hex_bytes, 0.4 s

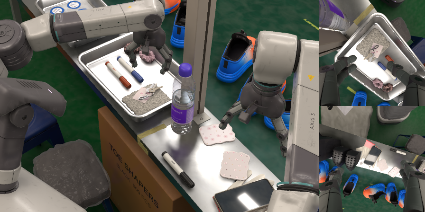R 224 870 757, 0 100 0, -81 0 59, 126, tips 0 -75 146, 12 74 147, -12 74 147. L -11 1047 1182, -1 100 0, -98 0 19, 70, tips 0 44 144, 12 -42 145, -12 -43 145. Camera 1182, 1 72 70, 100 -2 0

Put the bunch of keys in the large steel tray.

done
